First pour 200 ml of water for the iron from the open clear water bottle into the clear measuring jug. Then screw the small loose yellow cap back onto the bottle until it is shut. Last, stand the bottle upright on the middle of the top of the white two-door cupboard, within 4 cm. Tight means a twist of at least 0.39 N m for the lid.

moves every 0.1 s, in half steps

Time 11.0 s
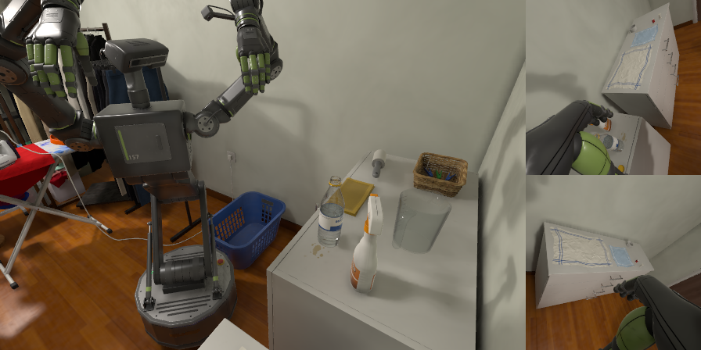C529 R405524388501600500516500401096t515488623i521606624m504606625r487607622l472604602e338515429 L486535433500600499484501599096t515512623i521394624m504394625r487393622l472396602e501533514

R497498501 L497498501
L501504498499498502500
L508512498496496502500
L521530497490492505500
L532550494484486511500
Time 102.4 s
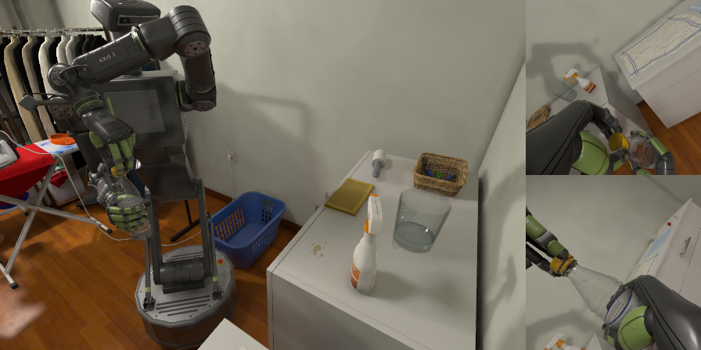C529 R416603392598488482480488403010t516533622i522565624m505552621r488558621l473564608e332632485 L406574395500600500414500551021t520470624i526434625m506435625r490457556l478458551e453503431

Rt500507498i500497499m500499499l500499500
Rt500499500i500501500m500501500r500501500l500501500
Rt500497500i500503500m500504500r500504500l500503500
Rt500496500i500505501m500506501r500506500l500505500 L501496503500504500500t493463482i496518494
Rt499483501i500519501m500522503r500521501l500516501 Lt499465483i495515494m498524489
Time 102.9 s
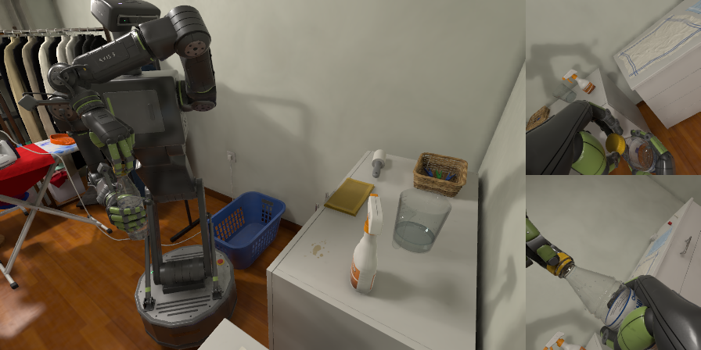C529 R416603392598489482481488403023t516525623i522571624m505557622r488563621l473570608e332632484 L406573395500600500415500552020t505469622i526437625m508430626r490457556l478458551e453503431

R499498502499498497500t499468501i500536500m500536504r500529501l497529498 Lt503466484
Rt500459497i499533499m500542503r500532502l499533492 Lt509466485i496513495m498526488
Rt501466494i499515499m499528501r500522500l501524489 Lt515468487m499527487
Rt502478492i500504499m499516499r500513499l501509495 Lt517467486
Rt502490495r500509499l500501500 Lt518466486m495526488
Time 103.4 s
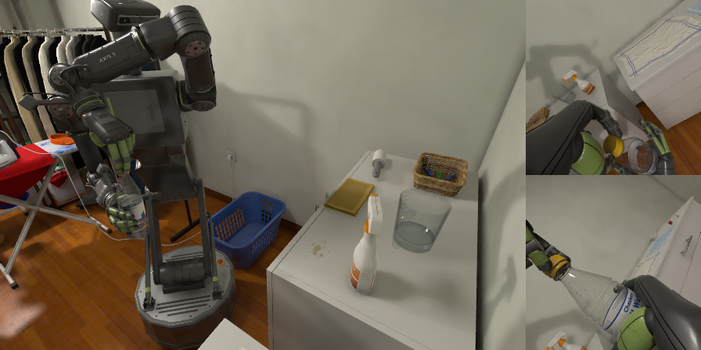C529 R416603392598488483482488402096t517476617i521605624m504605626r487602622l472606601e331632483 L406573395500600500415500552016t498468621i524441623m512431625r490457556l478458551e453503431

Rt501498499i500501500l499499501 Lt520466485
Rt501503502 Lt521465485m495526488
Rt499508504
Rt500509504 Li497515494
Rt499508504
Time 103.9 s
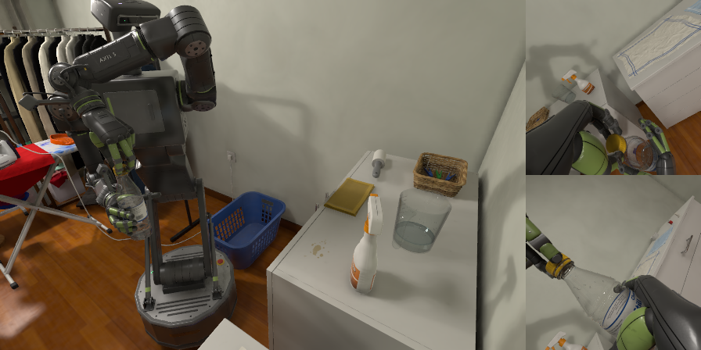C529 R416603392598488483482488402096t517483621i521605624m504606625r487607622l472605602e331632483 L406573395500600501415499553021t513471624i525436625m503433625r490457556l478458551e453503431

Rt498506503
hold
hold
hold
Lt507462482i496517494m502523489
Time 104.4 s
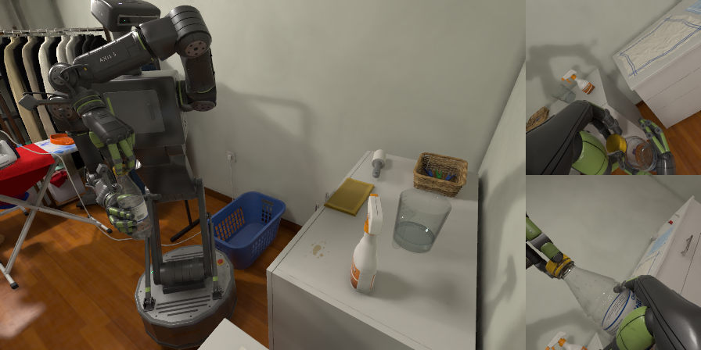C529 R416603392598488483482488402096t516488623i521605624m504606625r487607622l472605602e331632483 L406573395500600501415499553021t514471624i525436625m503433625r490457556l478458551e453503431

hold
hold
hold
hold
Li497519493
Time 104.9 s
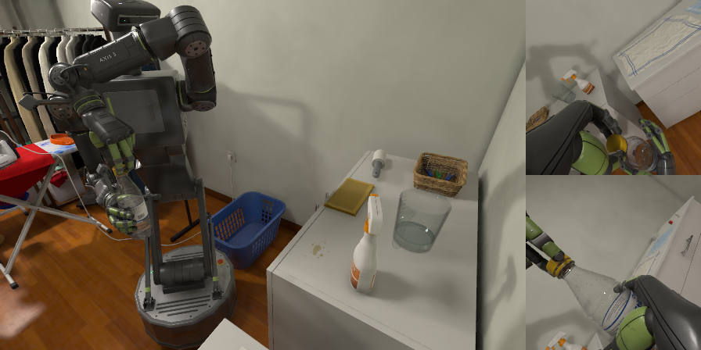C529 R416603392598488483482488402096t515488623i521605624m504606625r487607622l472605602e331632483 L406573395500600501415499553021t515471624i524436625m505433625r490457556l478458551e453503431

hold
R494498501
R485496502
R468496501
R453498503
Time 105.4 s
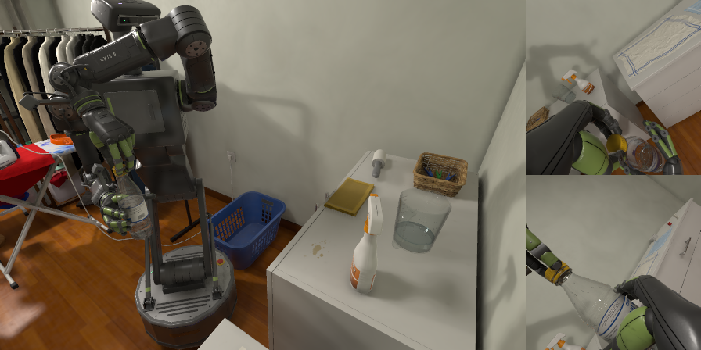C529 R411603392598488483482488402096t515488623i521605624m504606625r487607622l472605602e327631483 L406573395500600501415499553021t515471624i525436625m505433625r490457556l478458551e453503431

R437498505
R429498507
R424498511
R426498512
R444498510
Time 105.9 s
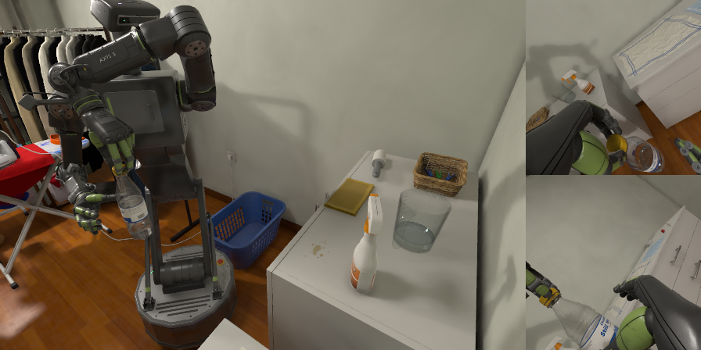C529 R392603394598488483482488402096t515488623i521605624m504606625r487607622l472605602e304626483 L405573395500600501415499553021t515471624i525436625m505433625r490457556l478458551e453503431

R465498506
R485498505
hold
hold
hold
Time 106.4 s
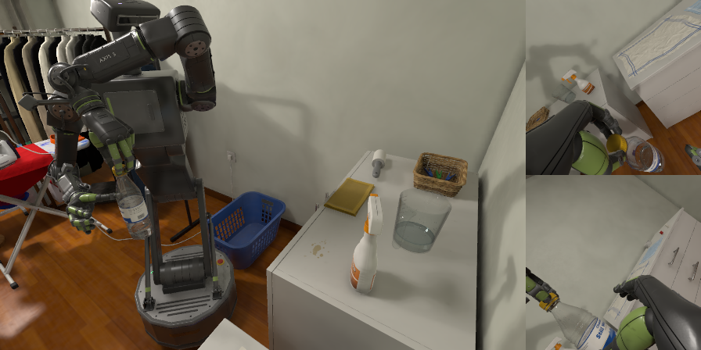C529 R388603395598487483482488402096t515488623i521605624m504606625r487607622l472605602e298623482 L406573395500600501415499552021t515471624i525436625m505433625r490457556l478458551e453503431

hold
hold
L510496504
R501498503 L518498505
L538498507
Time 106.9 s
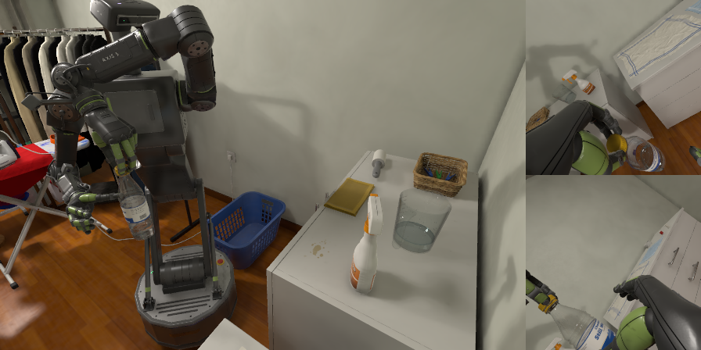C529 R388603395598487483482488402096t515488623i521605624m504606625r487607622l472605602e298623482 L408574395500600501415499553021t515471624i525436625m505433625r490457556l478458551e455503431

L557498510
L579498514500498500500
L594498519500496500500
L605496521500494500500e590500545
L610496524500494500500e592504553
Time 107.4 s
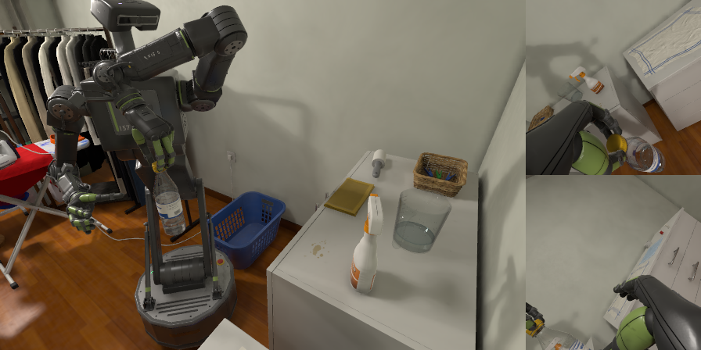C529 R388603395598487483482488402096t515488623i521605624m504606625r487607622l472605602e297623482 L432573399499600500413499550021t515471624i525436625m505433625r490457556l478458551e474503439

L610498524500494500500e591514558
L608498523e589522561
L607498522501496498500e584528565
L608496523501494498500e580532572
L608498523500494500500e574540577
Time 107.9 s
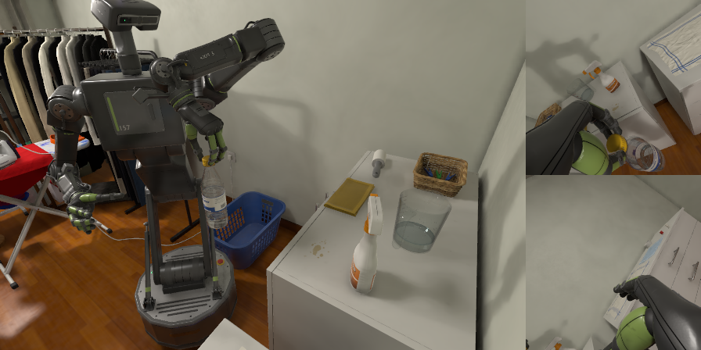C529 R389603395598488483482488402096t515488623i521605624m504606625r487607622l472605602e297623482 L462574404499600500411499546021t515471624i525436625m505433625r490457556l478458551e499510457

L607498522500494500500e569546579
L607498522501494498500e560550578
L607498522501494498500
L607496522
L605496521498496499500
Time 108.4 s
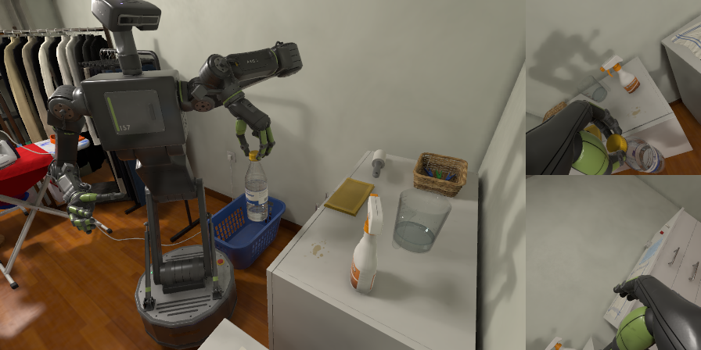C529 R389603395598488483482488402096t515488623i521605624m504606625r487607622l472605602e297623482 L492574410498600501409498542021t515471624i525436625m505433625r490457556l478458551e515525479

L603498520498494499500
L606498519501494498500
L606500519501494498500
L605500521499494497500
L605500521499494497500
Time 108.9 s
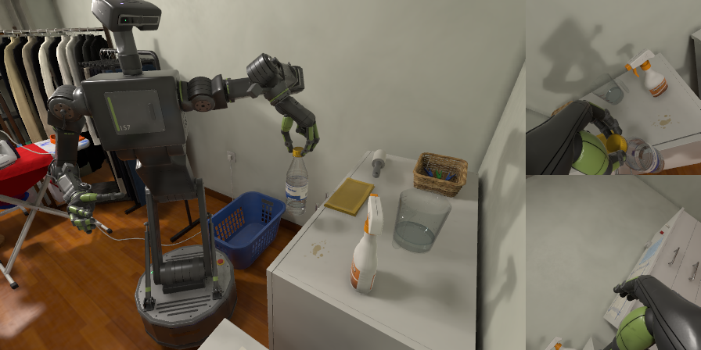C529 R389603395598488483482488402096t515488623i521605624m504606625r487607622l472605602e297623482 L522574416499600500407499536021t515471624i525436625m505433625r490457556l478458551e521544495

L605500521
L606500519500494500500
L606500519
L606500519499494497500
L608498521499494497500
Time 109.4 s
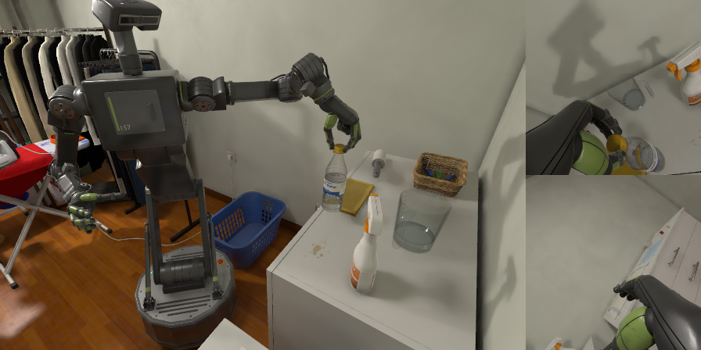C529 R389603395598488483482488402096t515488623i521605624m504606625r487607622l472605602e297623482 L552575422499600501405498532021t515471624i525436625m505433625r490457556l478458551e521552501

L606498519499494497500
L606498519499494497500
L606498519499494497500
L604498516498496499500
L597500514498496499500
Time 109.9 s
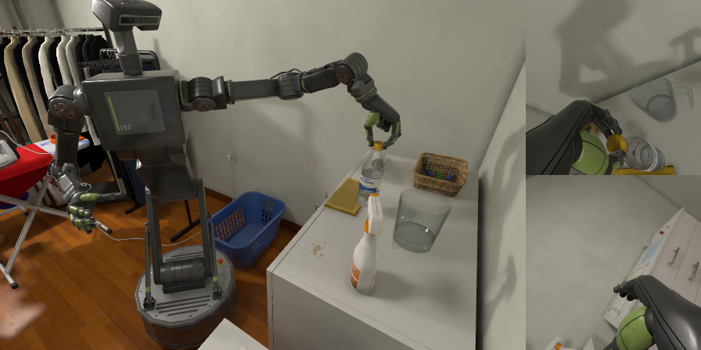C529 R389603395598488483482488402096t515488623i521605624m504606625r487607622l472605602e297623482 L582577428498600500404498527021t516471624i525436625m505433625r490457556l478458551e521549498

L594502512499496497500
L585506508
L573508504
L563510502
L552514500
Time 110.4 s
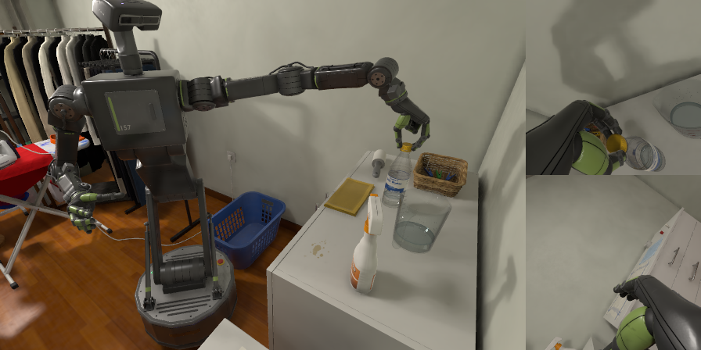C529 R389603395598488483482488402096t515488623i521605624m504606625r487607622l472605602e297623482 L603581431498600501403498525021t516471624i525436625m505433625r490457556l478458551e520542485

L534518495
L518520495
L505518496
L498516499
L494510501
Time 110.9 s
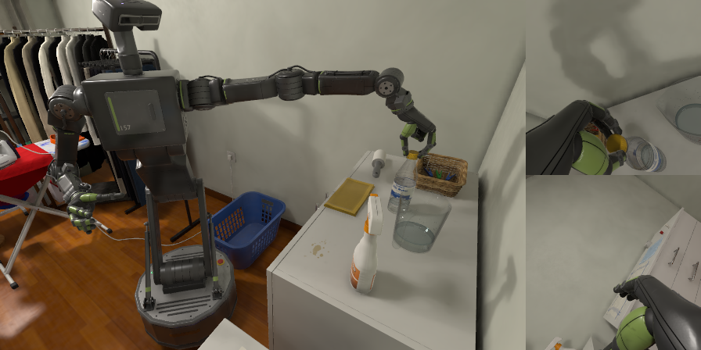C529 R389603395598488483482488402096t515488623i521605624m504606625r487607622l472605602e297623482 L608587430499600500403499526021t516471624i525436625m505433625r490457556l478458551e519543476

L494504501
hold
hold
hold
Lt502479493i498510497m500512495
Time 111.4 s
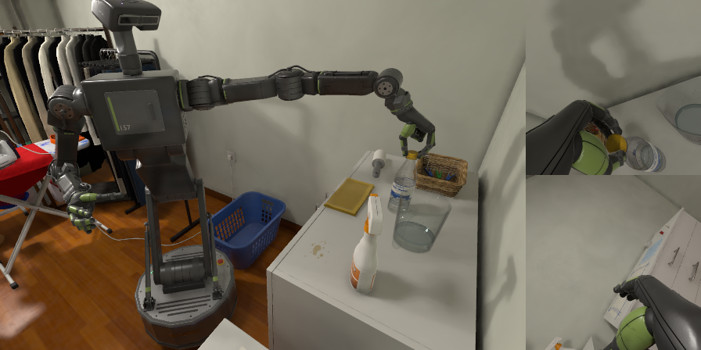C529 R389603395598488483482488402096t515488623i521605624m504606625r487607622l472605602e297623482 L607587430499600500403499525021t516471624i525436625m505433625r490457556l478458551e519544476

L497500501t500499500i500500501m500501500
Lt500502500i500498500m500498500
L497500501t500503500i500496500m500496500
Lt500510500i500490500m500490500r500501502l500501501
Lt500523499i499477499m501478499r500500504l501502505
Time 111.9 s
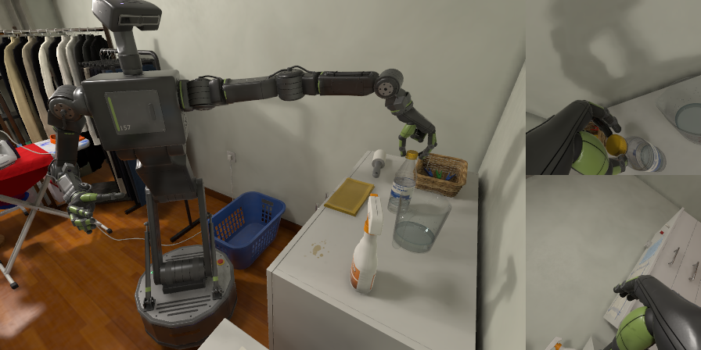C529 R389603395598488483482488402096t515488623i521605624m504606625r487607622l472605602e297623482 L608587430499600500403499525039t515480624i525427626m505425626r490458557l478459552e519544476

L496492500t500525500i499475500m501476500r500501504l500501503
L494486501t500517500i499483500m501485500l501502503
L492476502t500507500r500503504l501502503
L488464504t500501500r500502504
L477452509r500502503
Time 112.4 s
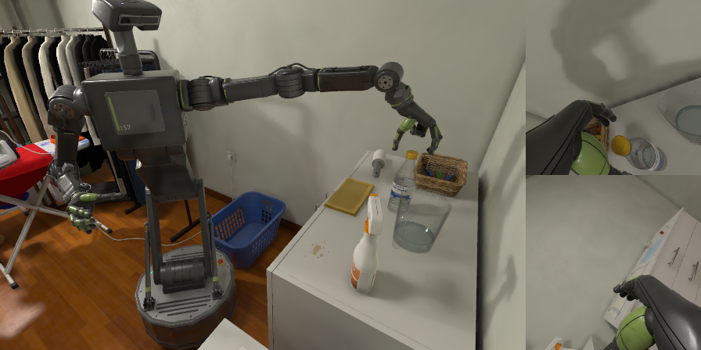C529 R389603395598488483482488402096t515488623i521605624m504606625r487607622l472605602e297623482 L606582430499600500403499526080t515501624i524406626m506405626r490460564l479462557e519542478

L464442515r500500502l500500502
L452438520r500500502
L448438519500498500500
L457452516l500499501
L470468510
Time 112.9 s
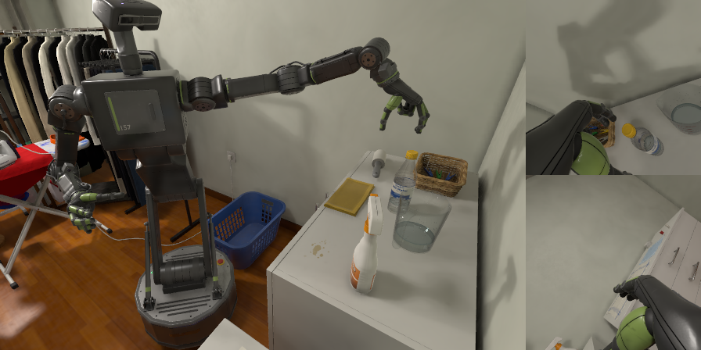C529 R389602395598488483482488402096t515488623i521605624m504606625r487607622l472605602e297623482 L595567435500600500403500525080t515501624i524406626m506405626r490460566l479461559e521543492

L485486505
L494494501
hold
hold
hold
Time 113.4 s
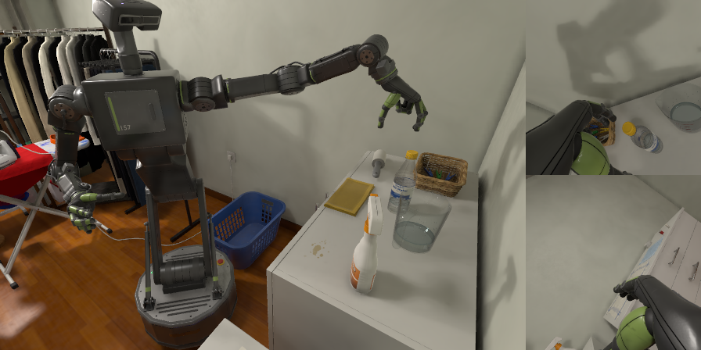C529 R389603395598488483482488402096t515488623i521605624m504606625r487607622l472605602e297623482 L595566435499600500403499525080t515501624i524406626m506405626r490460566l478461560e521543493

hold
L496498500
hold
L496498500
hold
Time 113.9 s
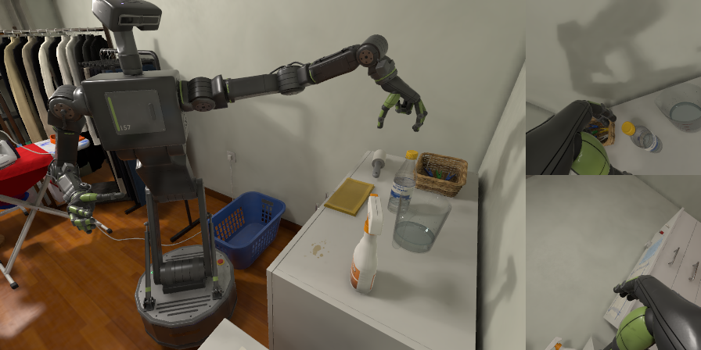C529 R389603395598488483482488402096t515488623i521605624m504606625r487607622l472605602e297623482 L594566435499600500403499525080t515501624i524406626m506405626r490460566l479461560e521543493

L497496501
hold
hold
hold
hold
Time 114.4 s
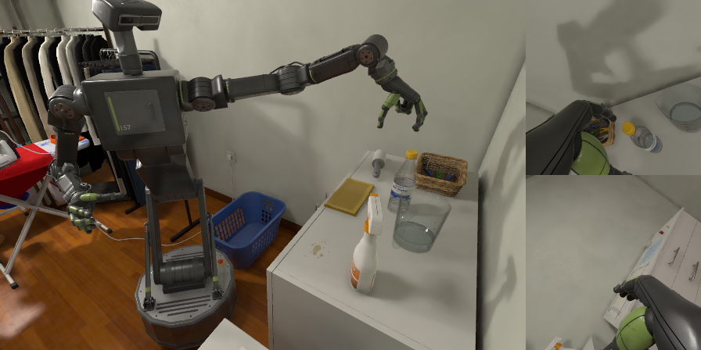C529 R389603395598488483482488402096t515488623i521605624m504606625r487607622l472605602e297623482 L594566435499600500403499525080t515501624i524406626m506405626r490460566l479461560e521543493

hold
hold
hold
hold
hold
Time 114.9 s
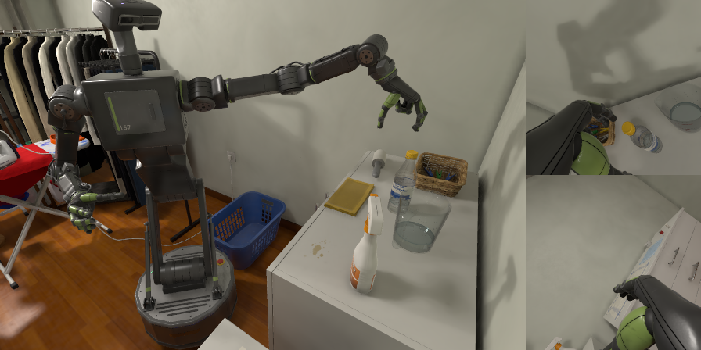C529 R389603395598488483482488402096t515488623i521605624m504606625r487607622l472605602e297623482 L594566435499600500403499525080t515501624i524406626m506405626r490460566l478461560e521543493

hold
hold
hold
hold
hold
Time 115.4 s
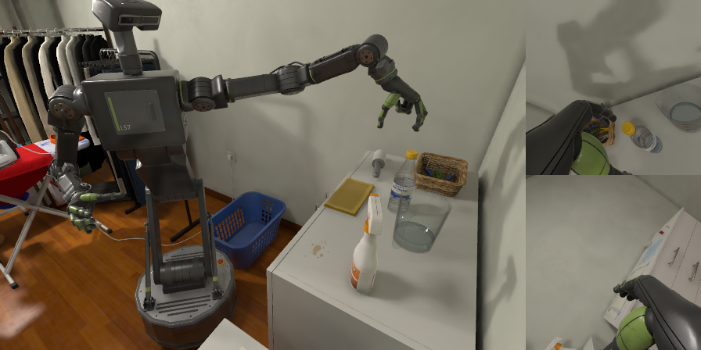C529 R389603395598488483482488402096t515488623i521605624m504606625r487607622l472605602e297623482 L594566435499600500403499525080t515501624i524406626m506405626r490460566l479461560e521543493

done
